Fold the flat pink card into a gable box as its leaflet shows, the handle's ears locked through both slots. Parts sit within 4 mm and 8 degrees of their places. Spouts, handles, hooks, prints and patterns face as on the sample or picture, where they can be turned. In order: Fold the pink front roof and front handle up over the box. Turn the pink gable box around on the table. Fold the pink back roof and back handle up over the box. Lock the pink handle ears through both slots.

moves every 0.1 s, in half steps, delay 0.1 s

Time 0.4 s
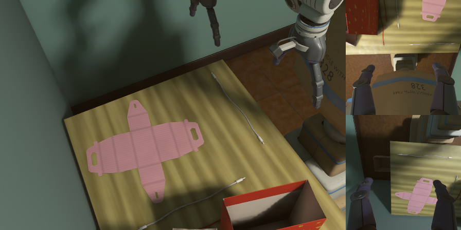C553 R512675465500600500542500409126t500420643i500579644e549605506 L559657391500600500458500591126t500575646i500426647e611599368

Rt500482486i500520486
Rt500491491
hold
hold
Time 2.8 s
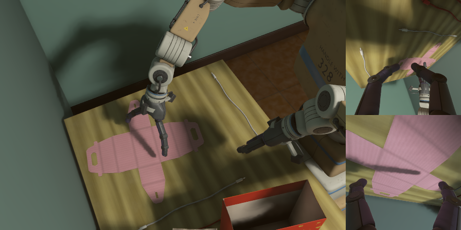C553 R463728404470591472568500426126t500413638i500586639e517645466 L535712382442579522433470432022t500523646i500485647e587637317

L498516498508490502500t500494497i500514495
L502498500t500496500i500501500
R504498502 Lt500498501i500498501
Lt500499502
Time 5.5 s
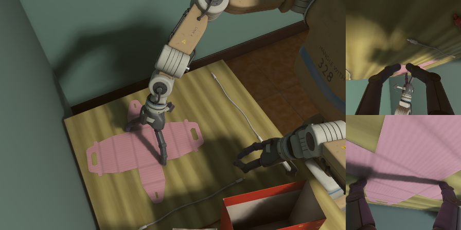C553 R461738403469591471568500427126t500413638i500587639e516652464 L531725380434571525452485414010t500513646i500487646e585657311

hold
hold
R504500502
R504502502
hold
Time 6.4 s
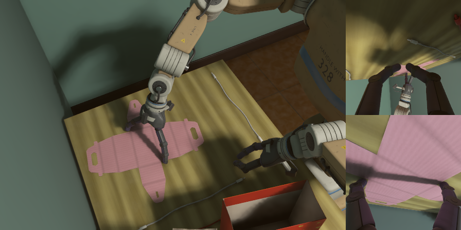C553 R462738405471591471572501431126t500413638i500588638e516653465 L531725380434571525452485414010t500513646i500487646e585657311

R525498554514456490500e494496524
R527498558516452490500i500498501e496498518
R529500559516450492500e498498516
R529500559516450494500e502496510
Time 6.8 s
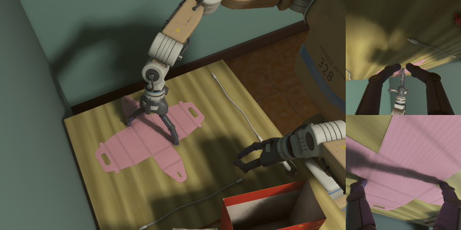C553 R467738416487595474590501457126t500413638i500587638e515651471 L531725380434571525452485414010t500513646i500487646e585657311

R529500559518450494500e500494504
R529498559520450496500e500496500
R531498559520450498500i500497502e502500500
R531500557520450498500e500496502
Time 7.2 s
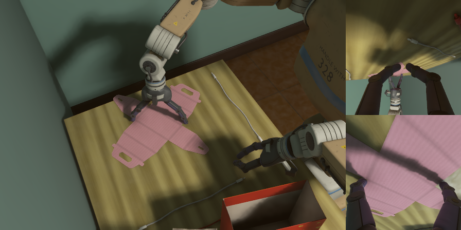C553 R472738427497598481599501488126t500413638i500587638e515649475 L531725380434570525452485414010t500513646i500487646e585657311

R529500555518452500500e500496508
R527500548516456502500e500494514
R523500542514462504500
R519500534512472504500
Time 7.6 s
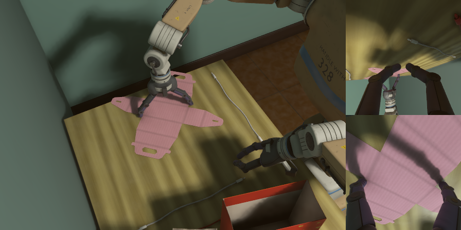C553 R478738439501600493597500523126t500412638i500586639e515648479 L531725380434571525452485414010t500513646i500487646e585657311

R514500526510478504500e500502506
R510498514e498508504
R506494504502496502500
R502486502
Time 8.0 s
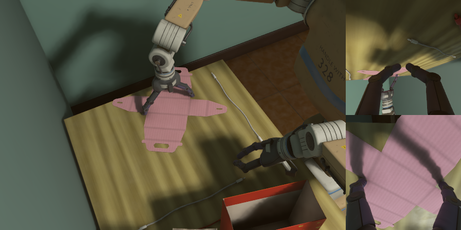C553 R481738444500600500592500538126t500413638i500585639e515647482 L531725380434571525452485414010t500513646i500487646e585657311

R502478500
R502480498i500501500 L504496500
Ri500501499
Ri500501499
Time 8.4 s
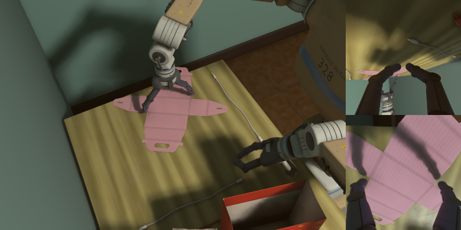C553 R481735444500600500592500539126t500413639i500585640e515645482 L531725380434571525452485414010t500513646i500487646e585657311

R502496500
hold
Ri500501500
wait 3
B500499500
B500493500
R504496500 B500480500
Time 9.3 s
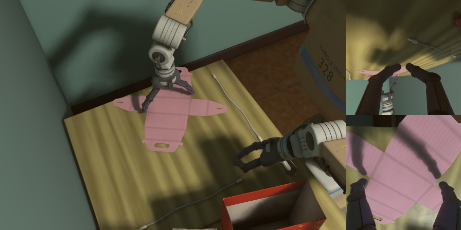C553 R480735444499600500592501539126t500414639i500587639e515645482 L531725380434571525452485414010t500513646i500487646e585657311

B499466500
B499454500
R500498506 B499446499
B499440499
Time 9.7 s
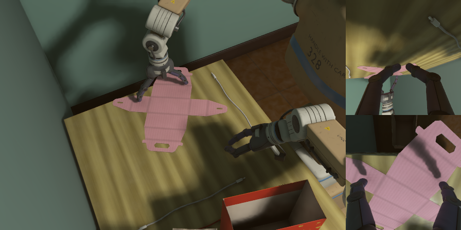C553 R476735456499600500592501539126t500414639i500587639e510645495 L526725392434570525452485414010t500513646i500487646e580657323

B499438500
B500441500
B500446499
B499455499
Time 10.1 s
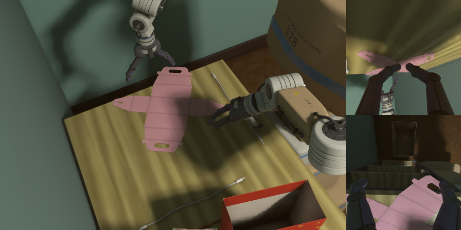C553 R463735483500600500592501539126t500414639i500587639e500645518 L514725419434571525452485414010t500513646i500487646e569657347

B499466500
B500479500
hold
hold
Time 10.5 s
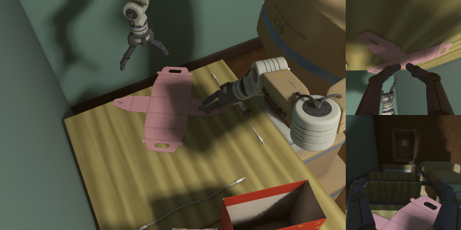C553 R459735494499600500592501539126t500414639i500587639e494645532 L509725430434571525452485414010t500513646i500487646e564657360

hold
hold
hold
hold
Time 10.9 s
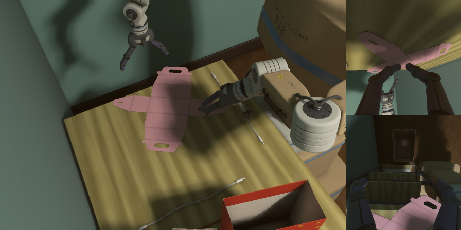C553 R459735494499600500592501539126t500414639i500587639e494645532 L509725430434571525452485414010t500513646i500487646e563657361

hold
R516488494496490504500t500504502i500495503 L494500506
R530476488490478508500t500512507i500486507 L482504512500498500500
R546464481484464512500i500487507 L472506520
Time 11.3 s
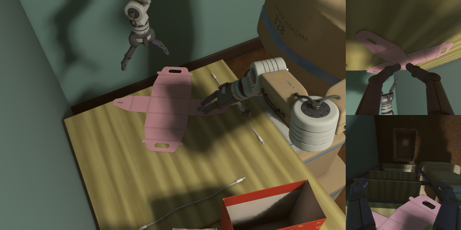C553 R460734494499600499591502541126t500414639i500586639e494644534 L508725431434571525452485414010t500513646i500487646e563657361

R558460477482454516500t500509505i500489505 L466508523500496500500
R568464473478446518500t500507502i500492502 L460510525
R570474471476444518500t500506501 L460512525500496502500
R568482471478446516500t500501501i500486504 L464512521
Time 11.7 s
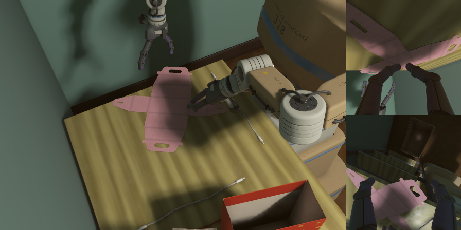C553 R472726488489598481569521569125t500429646i500570646e497640548 L499728436433571523454485413010t500513646i500487646e559660368

R566484471478446516500t500498500i500499500 L468512517502498500500
R560486473480450514500t500504502i500492502 L478516510502498500500
R556486477480454514500t500518503i500477502e513512538 L488520506
R546490481482462512500t500502500i500498500 L496518502
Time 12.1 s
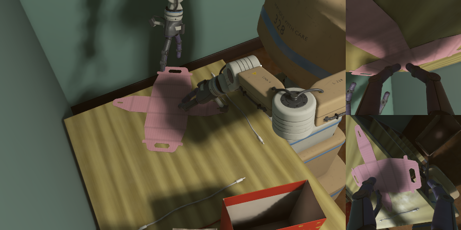C553 R485723482489592462535540585115t500431648i500563648e500643559 L493732439433571522455486412010t500513646i500487646e556664373

R538494483486468510500t500496497i500510497 L500514498
R528512488492478506500t500491497i500517497 L504512498
R518530492494486504500 L504508498
R510550494 L504508498
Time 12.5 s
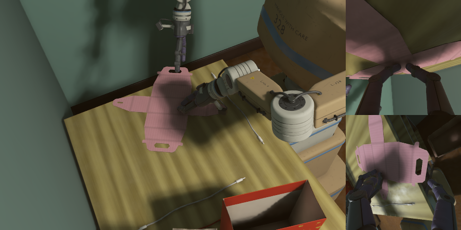C553 R492724479492587452515549586116t500432646i500565648e502646564 L492735440433570523455486412009t500513646i500487646e556667373

R504558496 L502510498
R500546486 L502510496
R498522476 Li500496503
R498502476 Li500495503
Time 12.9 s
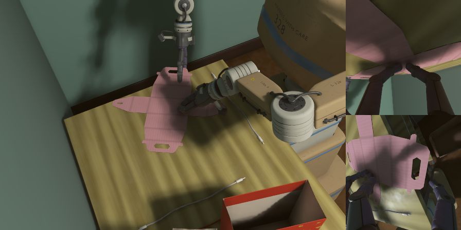C553 R493735476493587451512550586121t500431646i500568647e499652562 L492736440432570523455486412006t500513646i500491644e556667373

R498484482 Li500494504
R500466488 Li500492504
R500452490 Li500492505
R500440486e504462492 Li500491505
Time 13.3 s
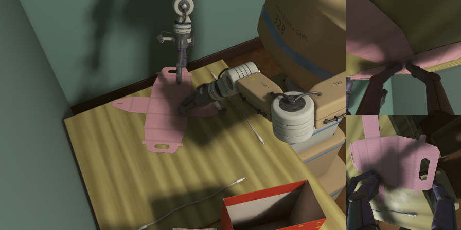C553 R492731473493587451513550586121t500431646i500569647e498651558 L492736440432570523455486412006t500513646i500491644e556667373

R500430480e506452486 Li500490505
R498430472i500499500 Li500489505
R497436466 Li500488505
R497438456i500498500 Li500487505
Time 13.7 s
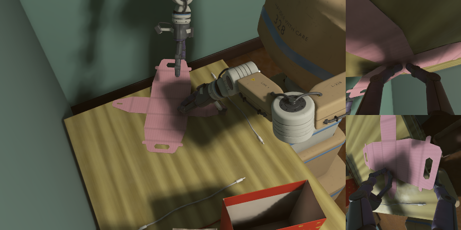C553 R492718468493587451513550586123t500431646i500570646e499642556 L492735440432570523455486412006t500513646i500491645e556668373

R495448448i500497501 Li500486505
R493456442 Li500485505
R493462436i500497501
R493472432i500497501 Li500484505
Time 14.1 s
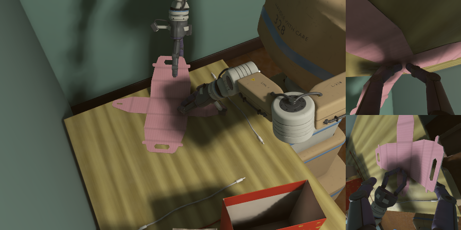C553 R490707457493587451513549586122t500431646i500569646e499635546 L492735439432570523456486412006t500513646i500490645e556668373

R495480430 Li500484506
R497490428502500500500 Li500483506
R501500430504500500500
R503508428506500500500e507496414 Li500482506
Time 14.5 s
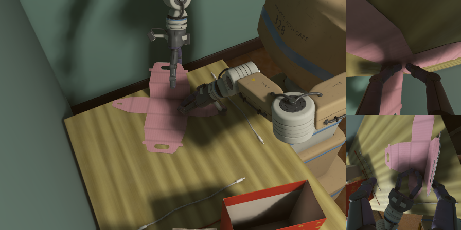C553 R489704444493587452513549586121t500431646i500568647e498632532 L492735439432570523456486412007t500513646i500490646e556667373

R501512430506500500500e511500414
R499524436508500500500e511512416 Li500482506
R499534448508500500500e511520424 Li500481505
R499536460508500500500 Li500481505
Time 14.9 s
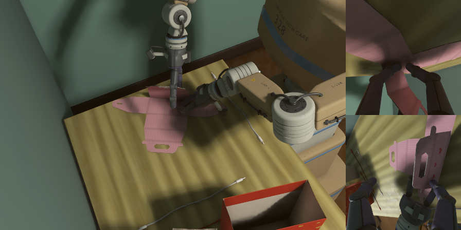C553 R488709428494591458513542590121t500431646i500568647e500632513 L492735439432570523456486412008t500513646i500489646e556667373

R500530476506502500500
R502506504502502500500 Li500481505
R504482530500500500500i500497501 Li500481505
R503464554502500500500 Li500481505
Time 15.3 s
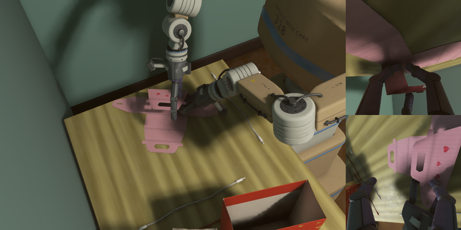C553 R488713425494592462513538591120t500431646i500567647e502635504 L492735439432569523456486412009t500513646i500488646e556667372

R505458570504500500500 Li500480505
R503464580508500498500
R501470584512500498500i500501500 L504510504
R497464570516500496500 L504502504
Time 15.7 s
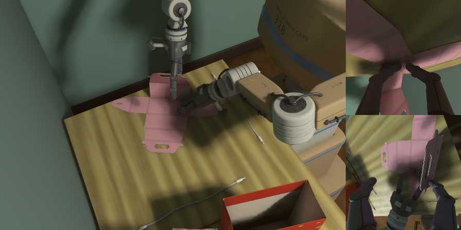C553 R489706440495594466514535593119t500431646i500567647e501629516 L492735439432570523456486411009t500513646i500488646e556667373

R495456556518500496500i500501500 L504490502i500479506
R493458536518500496500 L506478500e498478508
R496464522514500498500 L510472500i500489502
R500476508508500500500 L508476500i500508498
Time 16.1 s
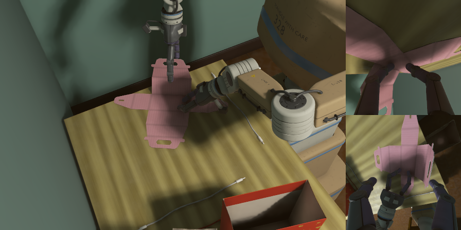C553 R487698451497597477514523596121t500431646i500568647e504623520 L492732439433570523455486412027t500513646i500470652e556665373

Li500516496
Li500516496
Li500510497
hold
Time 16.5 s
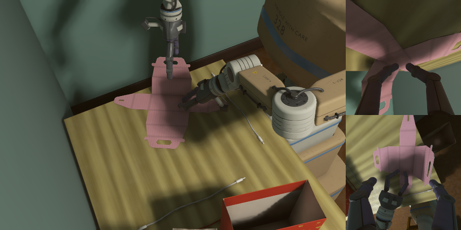C553 R487696451497598479514521597121t500431646i500568647e506621519 L493730439433571523455486412015t500513646i500482648e556663373

hold
R502500502
hold
R502500502
hold
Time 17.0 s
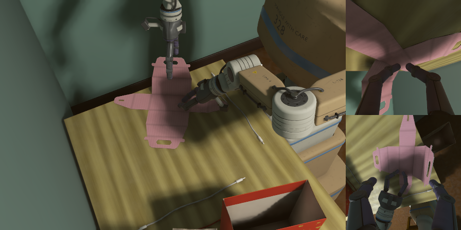C553 R487696452497598479514521597121t500431646i500568647e506621519 L493730439433570523455486412010t500513646i500486647e556663373

hold
hold
R500502498504486500500t500488496i500513496 L518494496
R498508494506470502500t500482492i500520491 L536490491
R496516490510452504500t500483491 L554486485
